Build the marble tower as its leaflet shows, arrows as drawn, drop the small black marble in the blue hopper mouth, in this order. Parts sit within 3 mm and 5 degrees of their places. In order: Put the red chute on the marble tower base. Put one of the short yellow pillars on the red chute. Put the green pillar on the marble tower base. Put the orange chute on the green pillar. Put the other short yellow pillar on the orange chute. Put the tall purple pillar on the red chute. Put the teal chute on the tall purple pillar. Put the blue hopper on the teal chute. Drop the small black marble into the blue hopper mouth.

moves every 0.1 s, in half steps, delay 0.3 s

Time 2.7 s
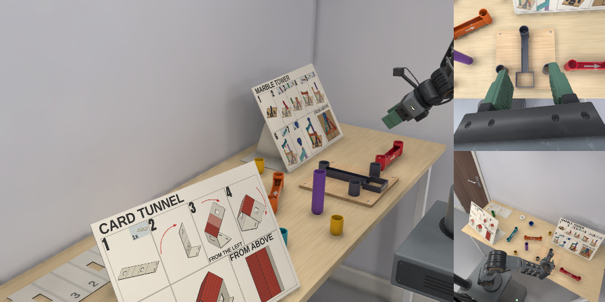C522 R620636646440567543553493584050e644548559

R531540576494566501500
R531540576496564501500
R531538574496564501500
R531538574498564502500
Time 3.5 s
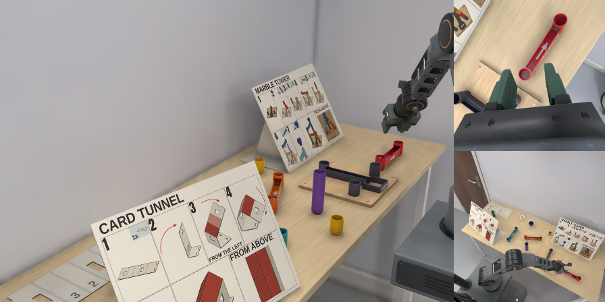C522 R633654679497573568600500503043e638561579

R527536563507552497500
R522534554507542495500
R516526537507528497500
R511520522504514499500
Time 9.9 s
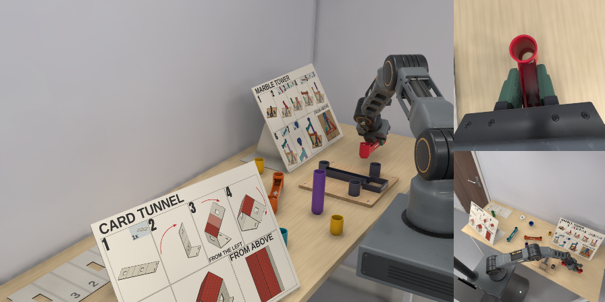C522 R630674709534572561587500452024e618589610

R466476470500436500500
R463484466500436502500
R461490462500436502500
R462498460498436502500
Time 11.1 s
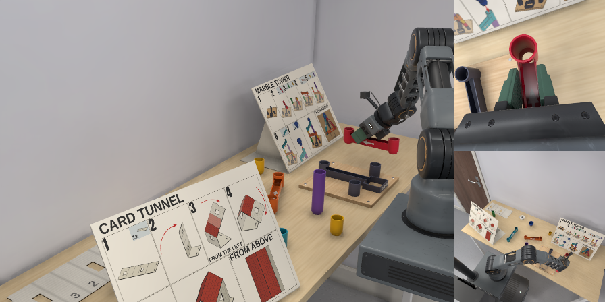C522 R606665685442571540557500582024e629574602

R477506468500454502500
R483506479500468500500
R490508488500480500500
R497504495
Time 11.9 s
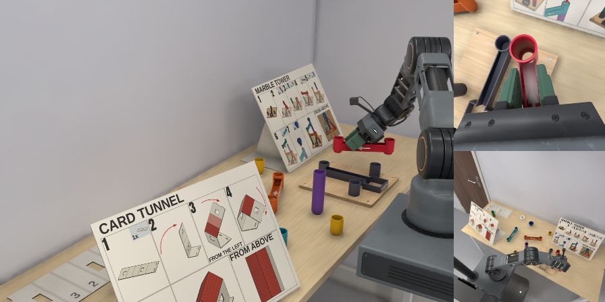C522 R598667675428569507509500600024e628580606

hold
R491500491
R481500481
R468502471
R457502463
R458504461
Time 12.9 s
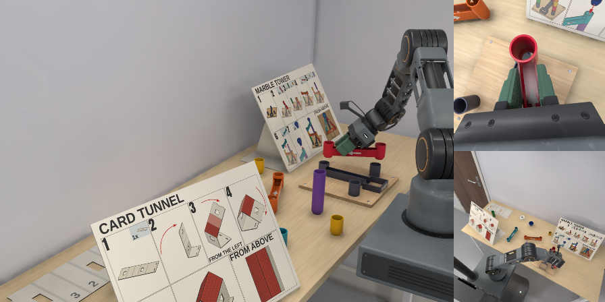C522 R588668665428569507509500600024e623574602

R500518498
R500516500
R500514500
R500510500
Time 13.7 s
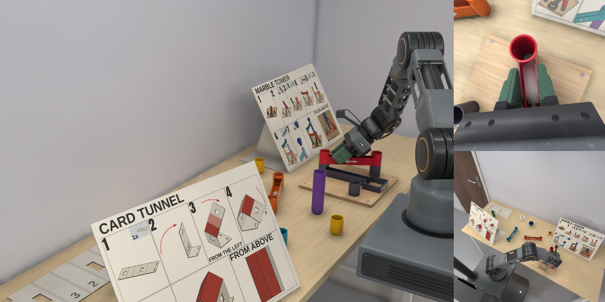C522 R586674663428569507509500600024e622576604

hold
hold
hold
R500504500500500500500
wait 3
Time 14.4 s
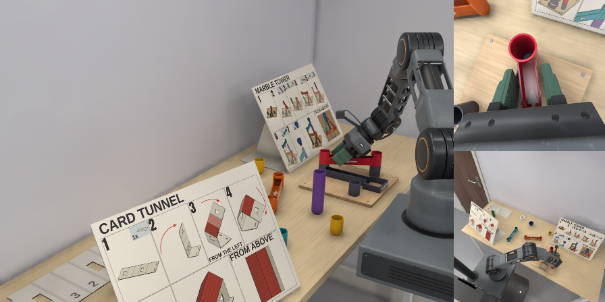C522 R586674663428569507509500600042e622577604

R500494500
R500486500
R500472498
R499458494500498500500
R497448479500496500500
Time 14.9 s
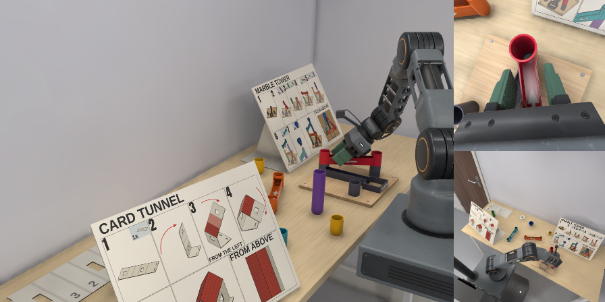C522 R586673663428569507509500600042e622577604

R495444457500492500500
R492446434500488500503
R489450415500486500500
R487458403500482502506
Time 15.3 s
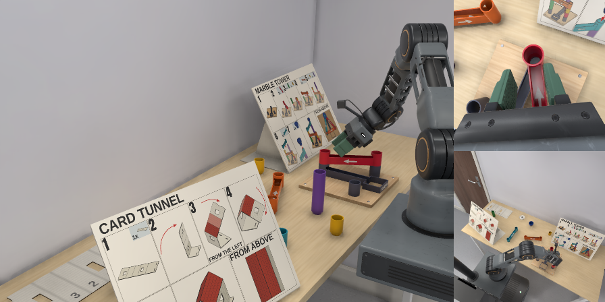C522 R586662658428569505506500600042e622567597

R486468397500478502500
R486480395498478500500
R486490393498476500500
R487498391498474502500
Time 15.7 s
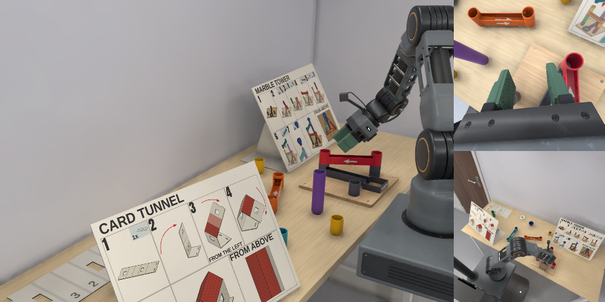C522 R583653638428569496493499600048e621556584

R489506389498472502500
R489516391500470502500
R488530395500470500500
R491544401498468500500
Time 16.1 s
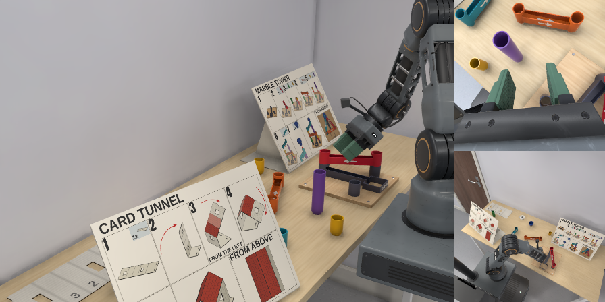C522 R580652614430569482475500597048e619550573

R492556406498464502500
R491560416498466502500
R489556427500470500500
R490546446500478500500
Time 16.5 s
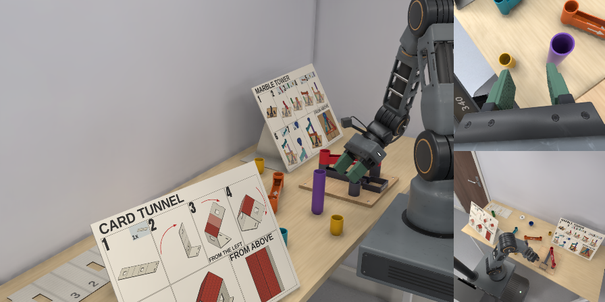C522 R578660594435568468455500589048e617549573

R493532467500486500500
R496518485
R499506494500498500500
hold
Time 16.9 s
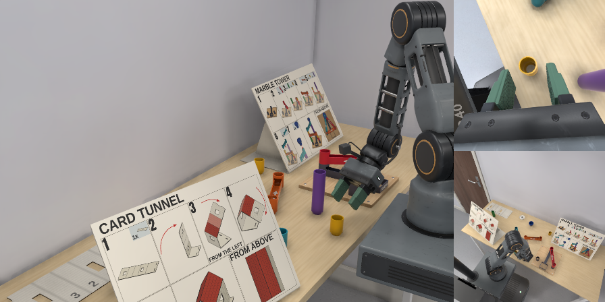C522 R576672579442568455438500578048e610556583

hold
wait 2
R494508497
R489520492
R480532487
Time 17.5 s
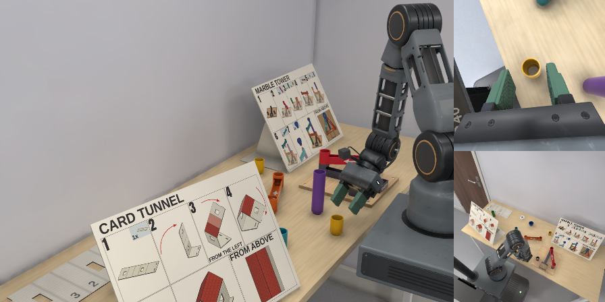C522 R576673579443568454437500578048e610557583

R476540484
R478538484
R484530487
R491520491
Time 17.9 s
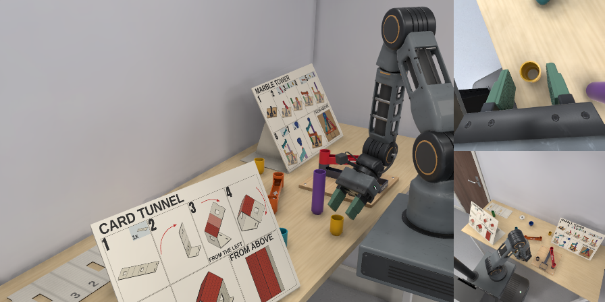C522 R573677577443568454437500578048e606560586

R497510495
R500504500
hold
hold
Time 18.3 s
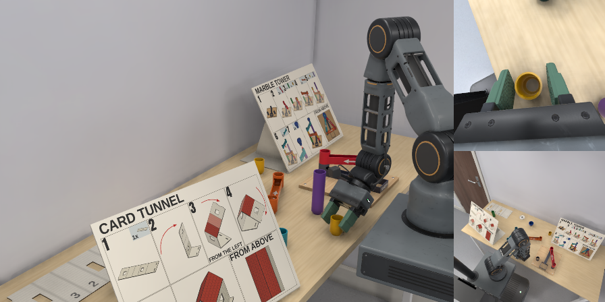C522 R569684574443568454437500578048e600566591

R500500500500500500460
R500500500500500500460
R500500500500500500460
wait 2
R500500500500500500460
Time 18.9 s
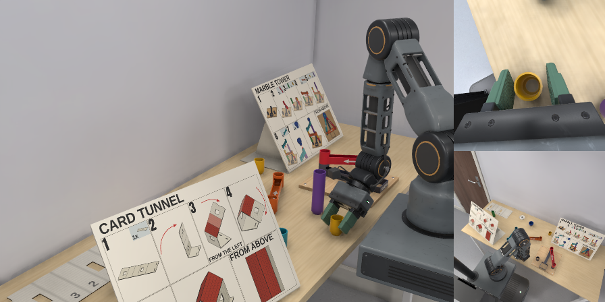C522 R569685574443568454437500578048e600566592

R500500500500500500466
hold
hold
hold
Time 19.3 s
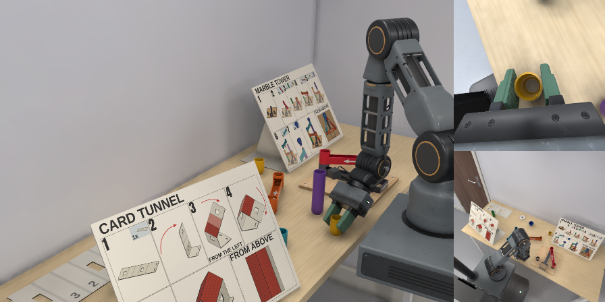C522 R569685574443568454437499578033e600566592

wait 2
R500492500
R500482502
R505472509500504500500
R511466520500510500500
R520462538500518500500
R530462557500526500500
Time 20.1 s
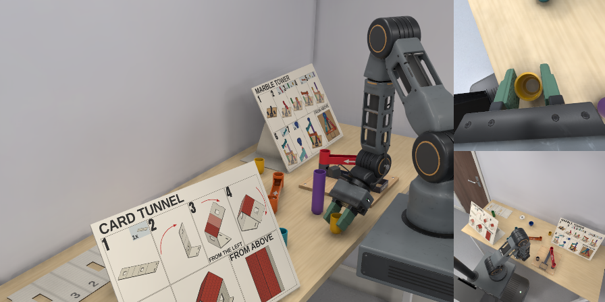C522 R569682575443568454437499578033e602563589

R537468573500532500500
R544474584500538500500
R545476588500538500500
R545476586500536500500
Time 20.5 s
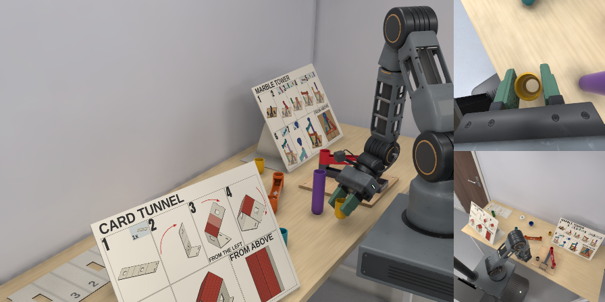C522 R574674583437568462448499586033e610558585

R546476584500538500500
R544478580500542498500
R539480577500548498500
R536482570500552500500
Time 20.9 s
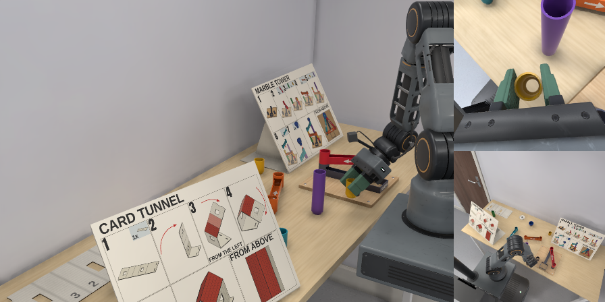C522 R584668602429568481474500597033e621555583

R536484568500558500500
R538484569500560500500
R538482569502558498500
R540482569502560498500
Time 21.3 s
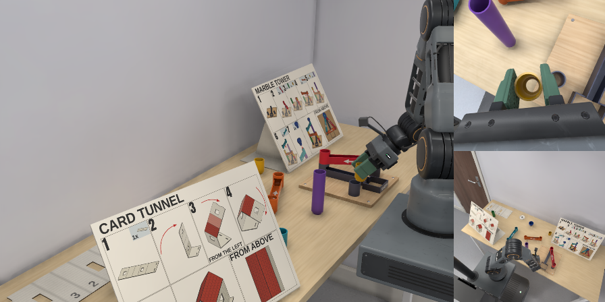C522 R594663621427568511516500599033e627553579

R540482567500560500500
R540484567500558500500
R535488558500550498500
R529492545500540498500
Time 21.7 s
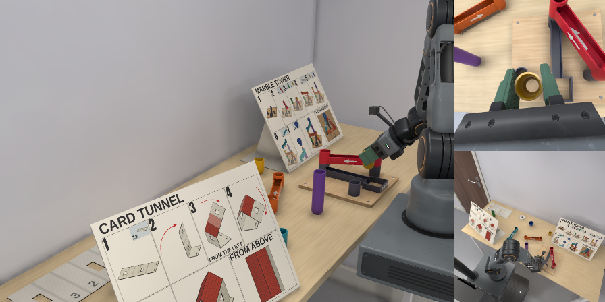C522 R603659636440568542558500582033e628551575

R520498529500528498500
R509502518500516498500
R503500509
R502500502500502500500
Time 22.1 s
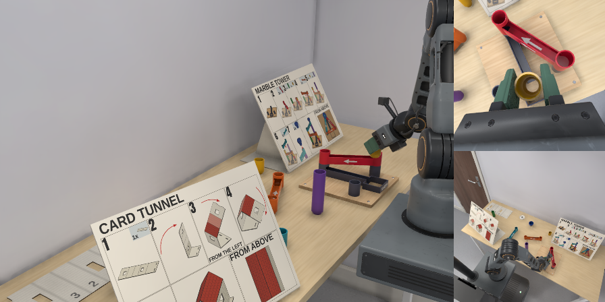C522 R610657647456568559581500559033e627550575

hold
hold
R502500510
R505500523
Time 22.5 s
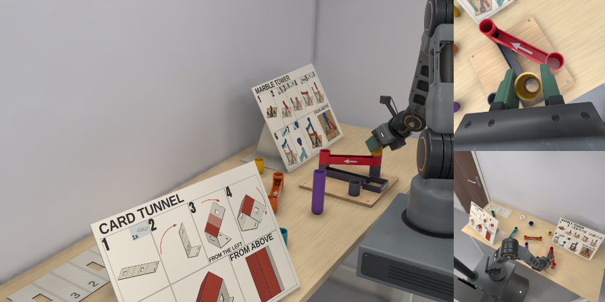C522 R612657649461568562585500553033e626551575

R510502538
R515502549
R515502549502500500500
R514504541
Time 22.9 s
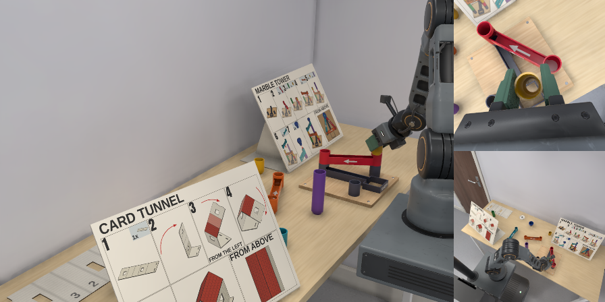C522 R612657653461568562585500553033e627552578

R508508526
R504512513
R501514504
R502516502
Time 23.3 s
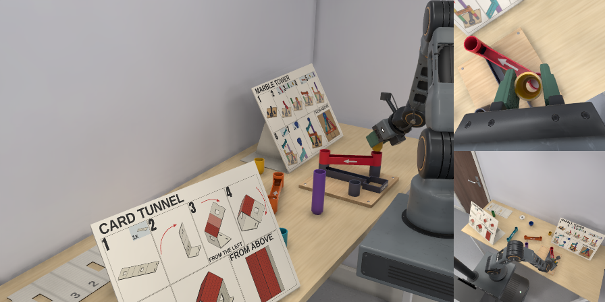C522 R615658663461567563585500553033e628556583

R500516500
R500514500
R498510500
R500506500
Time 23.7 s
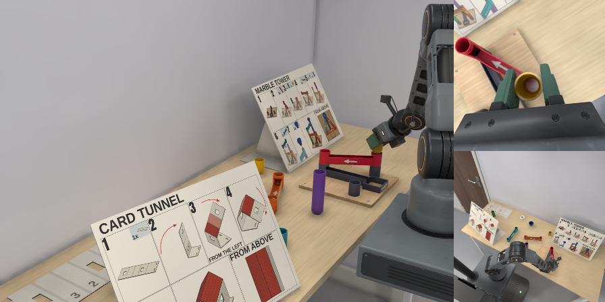C522 R616661664461567563585500553033e629558586

hold
hold
R500504500498500500517
hold
